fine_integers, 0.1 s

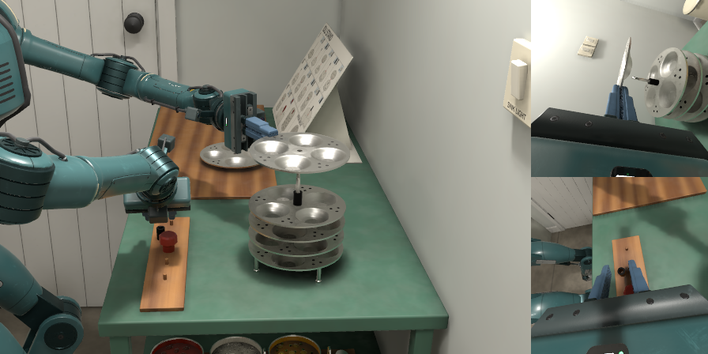R 383 -137 66, 8 70 -71, 100 -10 1, 32. L 582 -164 215, 37 -93 0, 2 1 -100, 3. Base. Camera 305 -1276 628, 22 89 -40, 97 -23 2
38334,-13678,6587,-18586,-16871,-7769,3171,58242,-16437,21457,-3684,20071,-20009,256,0,0,0

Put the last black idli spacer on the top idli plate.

38372,-13216,5558,-18584,-16868,-7766,3171,58082,-16505,19355,-3680,20000,-20196,0,4,2,1
